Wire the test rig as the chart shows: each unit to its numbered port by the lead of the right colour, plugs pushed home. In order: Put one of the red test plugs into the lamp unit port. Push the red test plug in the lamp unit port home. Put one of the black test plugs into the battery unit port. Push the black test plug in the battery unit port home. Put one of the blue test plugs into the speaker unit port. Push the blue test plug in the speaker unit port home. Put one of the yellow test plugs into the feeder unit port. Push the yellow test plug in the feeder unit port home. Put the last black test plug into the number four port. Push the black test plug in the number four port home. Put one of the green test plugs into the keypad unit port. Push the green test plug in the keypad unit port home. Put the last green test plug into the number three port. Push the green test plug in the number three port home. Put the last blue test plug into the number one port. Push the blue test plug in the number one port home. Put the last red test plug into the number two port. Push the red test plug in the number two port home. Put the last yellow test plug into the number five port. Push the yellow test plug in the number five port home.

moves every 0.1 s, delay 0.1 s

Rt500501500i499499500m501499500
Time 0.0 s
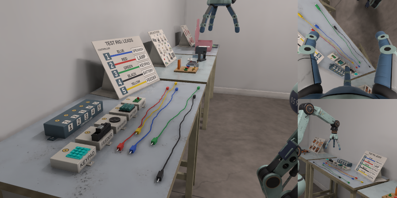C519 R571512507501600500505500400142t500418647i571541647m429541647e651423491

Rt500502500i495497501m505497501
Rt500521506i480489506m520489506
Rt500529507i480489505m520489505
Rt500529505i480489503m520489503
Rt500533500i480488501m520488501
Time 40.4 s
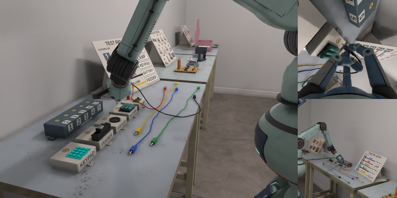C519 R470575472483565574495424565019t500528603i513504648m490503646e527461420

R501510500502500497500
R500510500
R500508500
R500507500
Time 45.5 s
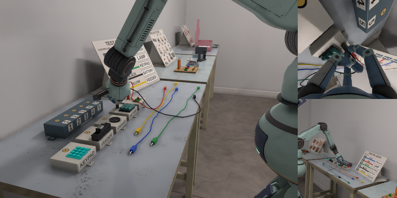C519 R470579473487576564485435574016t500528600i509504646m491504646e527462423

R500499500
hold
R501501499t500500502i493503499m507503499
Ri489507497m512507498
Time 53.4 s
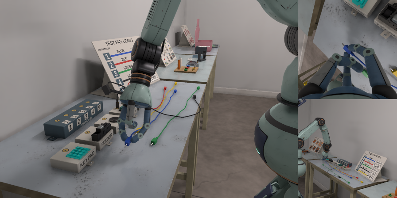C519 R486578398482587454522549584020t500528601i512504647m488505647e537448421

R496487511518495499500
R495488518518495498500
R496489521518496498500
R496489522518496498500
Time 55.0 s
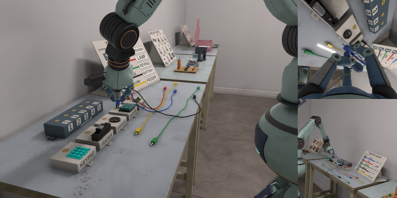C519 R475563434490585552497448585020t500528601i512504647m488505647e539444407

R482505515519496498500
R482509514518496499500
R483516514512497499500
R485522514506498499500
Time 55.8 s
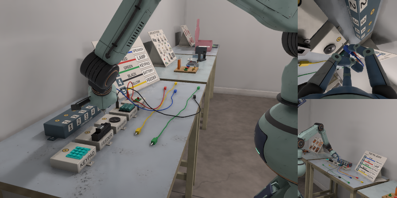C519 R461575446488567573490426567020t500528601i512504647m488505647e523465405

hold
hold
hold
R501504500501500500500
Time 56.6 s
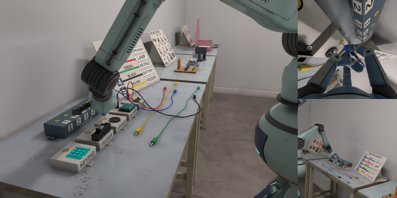C519 R461578446488566574490425566020t500528601i512504647m488505647e522468405

R500507499
R500507499
R500508500
hold
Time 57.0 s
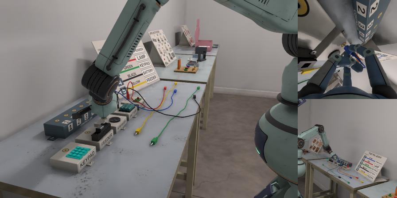C519 R461581446488566574490425565020t500528601i511506647m488506647e521470404

hold
hold
hold
Ri508504500m494503500
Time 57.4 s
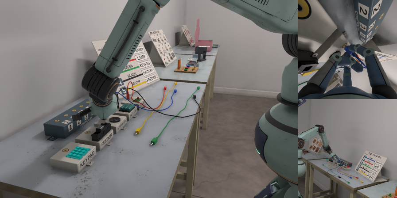C519 R461581446488566574490425565020t500528601i512506647m488506647e520471404

Ri508505499m491505500
Ri508505499m492505499
R500500500t500500501m495503500
Ri501501501m500501500
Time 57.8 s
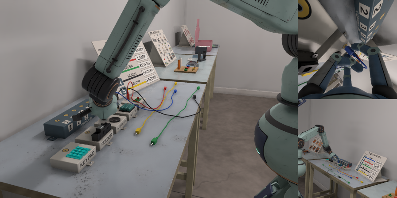C519 R461582446488566574490425565032t500528601i519510646m481510646e520471404

Ri499500501
Rm502499500
hold
Ri499500500
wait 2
R500495501496500499500
R500490502492500498500
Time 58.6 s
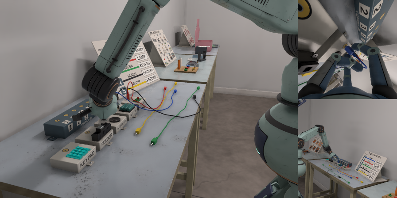C519 R461582446488566574490425566031t500528602i518511647m482510647e520471404

R499488503490499498500
R499490503491499498500
R499494502494500499500
R500498501
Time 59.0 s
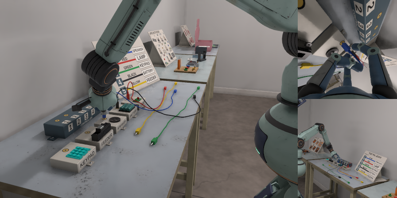C519 R461578446489575565487434574031t500528602i518511647m482510647e524464408

hold
hold
Ri492495500m508496500
Ri490494499m510495499
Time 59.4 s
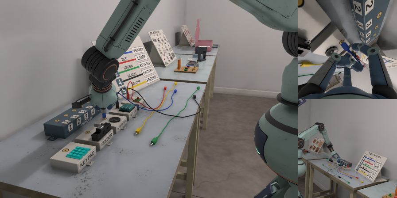C519 R461577447489577563488436576031t500528602i518511647m482510647e524464409

Ri489494498m511494498
Ri491495497m509495497
Ri490494496m510494496
Ri487494494m513493494
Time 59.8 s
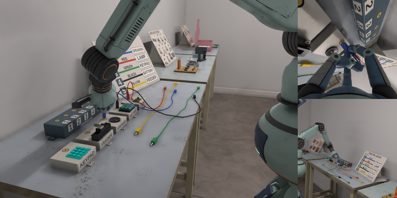C519 R461577447489577563488436576018t500528602i510505646m490505646e524464409

Ri485495494m514494494
Ri483496492m516496492
Ri481497490m519497490
Ri479498488m521498488
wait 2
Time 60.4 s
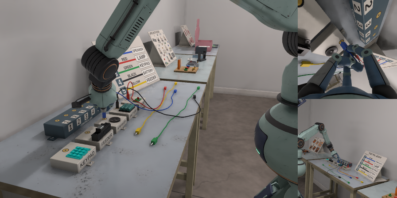C519 R461577447489577563488436576015t500528602i509503647m492503646e524463409

R500504500
R500507500
R500509500500500499500
R500511500t500500499i494497497m506497497
R501513500i490494494m510494494
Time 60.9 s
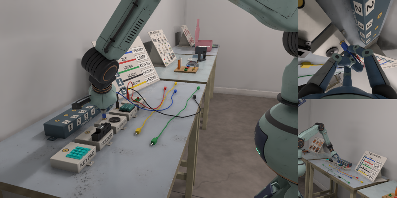C519 R461578446489576564488436575016t500528602i508505646m492505646e524464408

R501513500t500500501i486490491m514490491
R500510500t500500501i485489489m515488489
R501509500i485487489m515487489
R501506501i486487489m514487489
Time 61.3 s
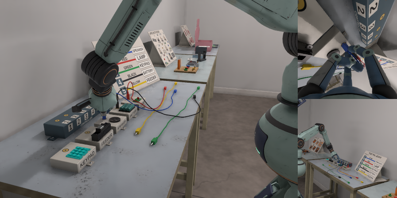C519 R461580446489576564488435575017t500529602i509506646m491506646e523466408

R501503501
R500500501
R500499501
R501499500t500499499i493501499m506501499
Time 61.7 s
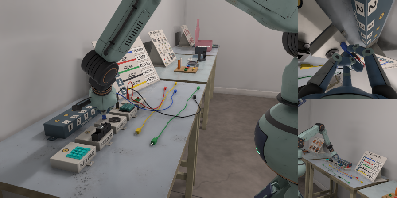C519 R461579447490576564487435575015t500529602i509501645m491501645e523465409

Ri488504499m511504499
Ri484506498m515506498
Rt500500501i482505495m518504495
Ri478501490m521500490
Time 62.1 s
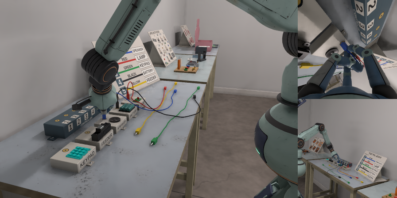C519 R461579447490577563487436576016t500528601i509505648m491505648e523465409

Rm521498489
Ri492506496m506505496
Rt500500498i503506499m497506499
Ri509500500m492503500
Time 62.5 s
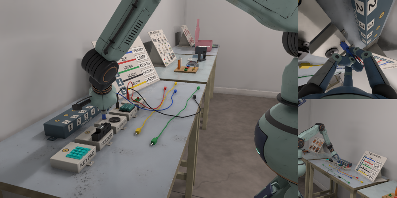C519 R461579447490577563487436576017t500528602i504511648m496508647e523465409

Ri509497500m491500501
Ri508496500m492498501
Rm495499500
Rt500500501
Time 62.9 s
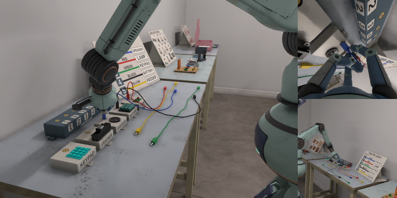C519 R461579447490577563487436576025t500528600i514510647m486510647e523465409

Rt500500502
Rm499500500
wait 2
R500489495
R501478490499500500500
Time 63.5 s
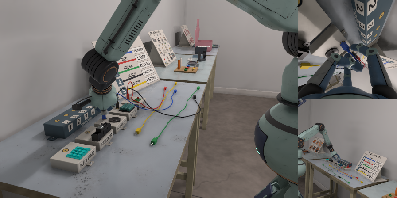C519 R461578447490577563487436576028t500528602i516510647m484510647e523465409

R502469490492502501500
R503467492485505501500
R504467495479506501500
R506470496475507501500
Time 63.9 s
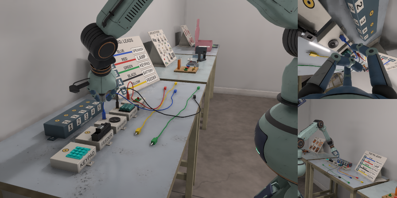C519 R462566442491585552492447585028t500528602i516510647m484510647e530455409

R513478499473507502500
R520489502472507502500
R528499506472507501500
R533507508473508501500
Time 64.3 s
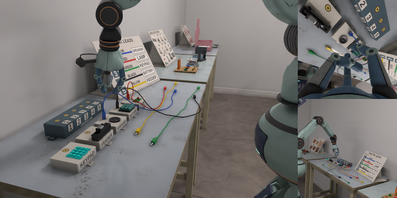C519 R469559441492598517502484599028t500528602i516510647m484510647e540444418

R534513509473508502500
R534517509473508502500
R531521508472507502500
R527525507472507502500
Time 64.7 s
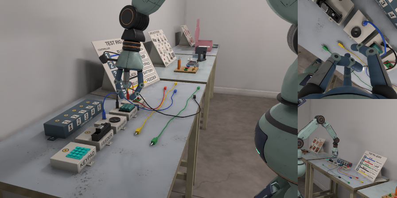C519 R483564443488597479514522597028t500528602i516510647m484510647e546442429

R524530507473507502500
R522532506474507502500
R518530505476507502500
R514525504481505501500
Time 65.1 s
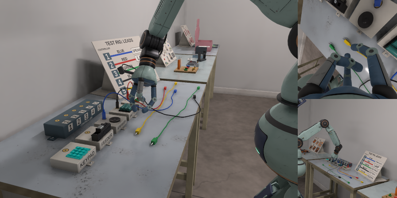C519 R493576444481582445522558579028t500528602i516510647m484510647e543452445

R508515502489503501500
R503505501
hold
hold
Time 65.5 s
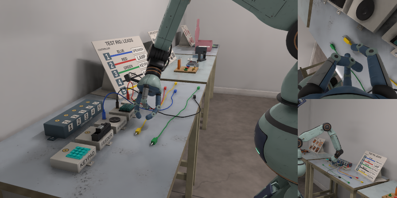C519 R495581444477573435524568569028t500528602i516510647m484510647e542461454

R497503491
R494506482500499499500
R492508478
R493509481500499500500
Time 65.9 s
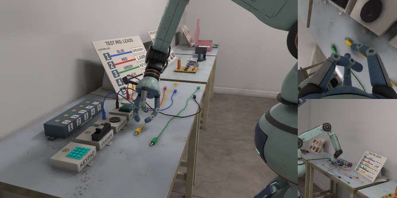C519 R494583440479573435524568569028t500528602i516510647m484510647e540462452

R496510487
R498510493
R499510497
R499509499
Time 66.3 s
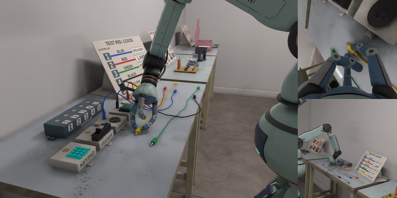C519 R492587435479573435523568569028t500528602i516510647m484510647e537464450

R500506500
R500502500
Ri501501499
hold
Ri492496500
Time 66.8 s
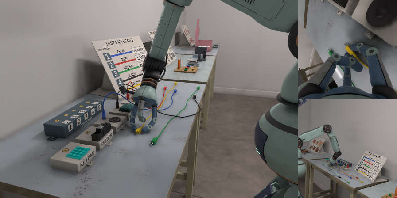C519 R492589435479573435523568569028t500528602i516509646m484509647e536466451

Ri488493497m510495499
Ri487493496m513493496
Ri487493493
Ri483493490
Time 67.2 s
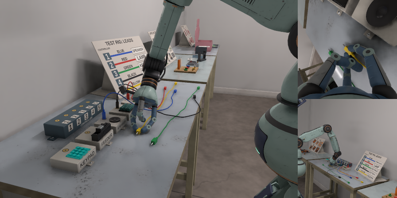C519 R492589434479573435523568569019t500528602i510503646m487506647e536466451

Ri484495491
Ri486498493m511499495
Ri487500494
Rm512499495
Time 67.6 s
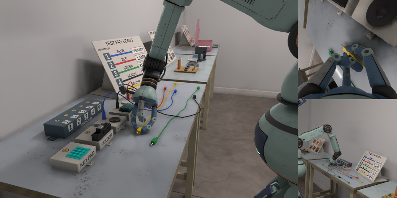C519 R492589434479573435523568569018t500528602i508500644m485504647e536466451

Ri488500494m512498495
hold
hold
Rt500500498i506504500m496502500
Ri508505500m493504500
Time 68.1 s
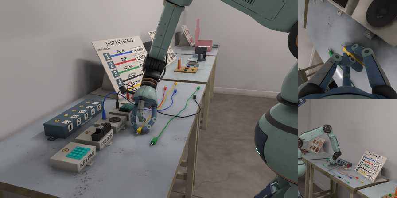C519 R492589434479573435523568569018t500528602i508500644m485505647e536466451

Ri508505499m491505500
Ri509506500m495504500
Rt500500501i504504502m502501500
Rt500500502i501503503m506500500
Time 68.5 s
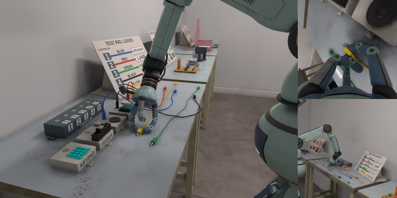C519 R492589434479573435523568569030t500528600i517506644m478509647e536466451

Ri498501502m510500500
Rm511500499
Rm506500499
Rm500499499
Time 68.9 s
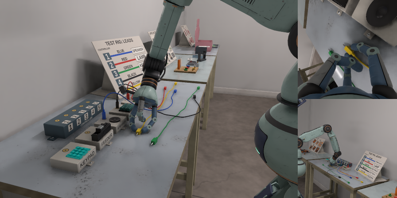C519 R492589434479573435523568569026t500528602i517509646m487509647e536466451

Rm495500500
Rm495500501
Rm496501501
R499500500i500501500
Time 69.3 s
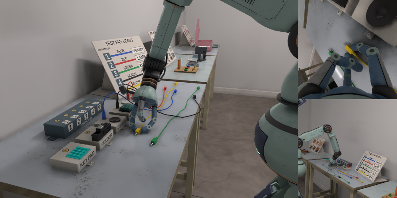C519 R492589434479573435523568569026t500528602i517509646m486508646e536466451

R497500500
hold
Rm499501499
Rm499502499
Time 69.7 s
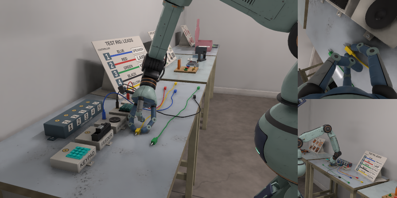C519 R491589435479573435523568569028t500528602i517509646m484509647e536466451

hold
Ri492496501m508496501
Ri488493497m511493498
Ri487493495m512493497
Ri484491491m515492492
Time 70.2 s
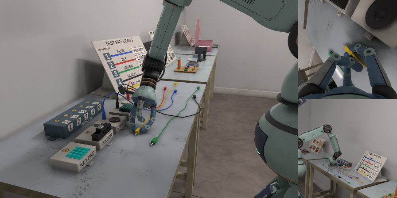C519 R491589435479573435523568569020t500528602i512505647m488506647e536466451

Ri483493490m516494491
Ri484496491m516496492
Ri484499492
Rt500500499m516498493
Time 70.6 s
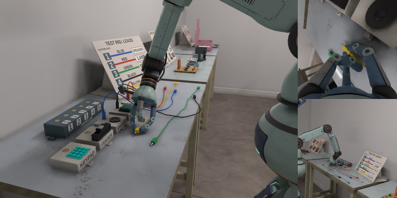C519 R491589435479573435523568569018t500528602i511501645m488502646e536466451

Ri485499493
hold
hold
hold
R497490490
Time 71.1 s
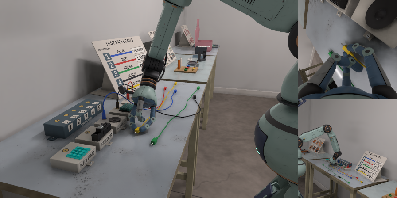C519 R491589435479573435523568569018t500528601i511501645m488502646e536466451

R493482479
R489482467503499500500
R486487458506499500500
R484490451507498500500
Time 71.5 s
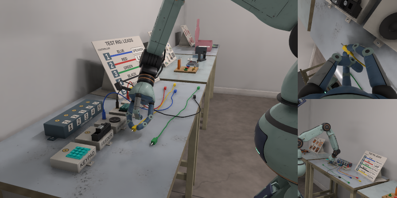C519 R488583426479574436523567571018t500528601i511501645m488502646e536461444

R484492448508498499500
R483493446508498499500
R482493446508499500500
R483493447508499500500
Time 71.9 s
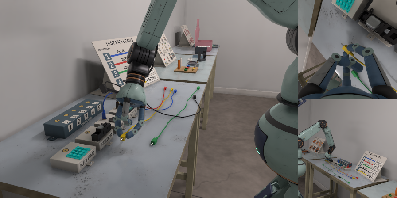C519 R481580405482582445521558579018t500528601i511501645m488502646e534454427

R483492447509498500500
R483489452511497500500
R485488460513497499500
R490489479515497499500
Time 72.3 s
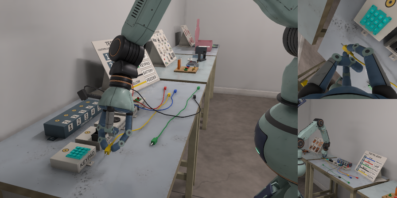C519 R474577383485589457519546587018t500528601i511501645m488502646e533451411

R495490497517497499500
R498489509518496499500
R500490515518496499500
R500490520519496499500
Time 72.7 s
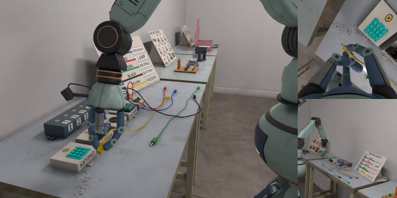C519 R471572380488597479515523596018t500528601i511501645m488502646e536448402

R501489522519496499500
R501489524520496498500
R502490524520496498500
R500491524520496498500
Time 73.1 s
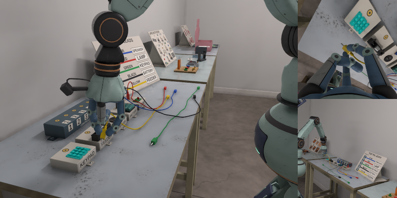C519 R471568390490599505508496600018t500528601i511501645m488502646e538446399

R498492523520497499500
R496494521520497499500
R494495520519496498500
R490497520520496498500
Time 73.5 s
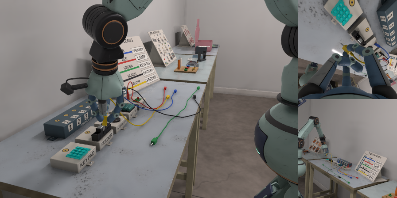C519 R470564400491594532503468595018t500528601i511501645m488502646e538446396

R487500519520496498500
R484502518519496498500
R483503517519496499500
R483505516520496499500
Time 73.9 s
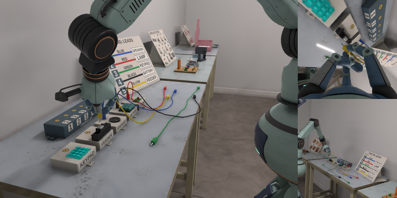C519 R465563409491582556495443582018t500528601i511501645m488502646e532454392

R483509515519496498500
R483516515514497499500
R483522515508498500500
R486524514
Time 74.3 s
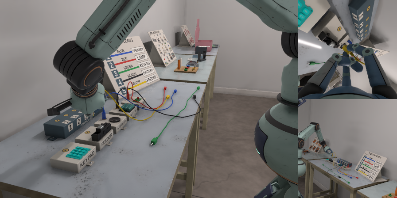C519 R457566416488566574490425566018t500528601i511501645m488502646e525466389

R490524511
R495515506500500500500
hold
hold
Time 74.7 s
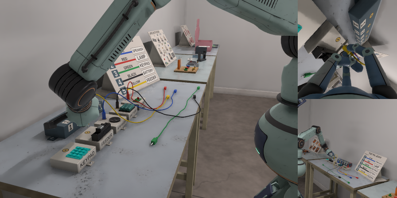C519 R452575420488564576490423563018t500528601i511501645m488502646e520475390

hold
hold
R499505500
R499509500500500499500
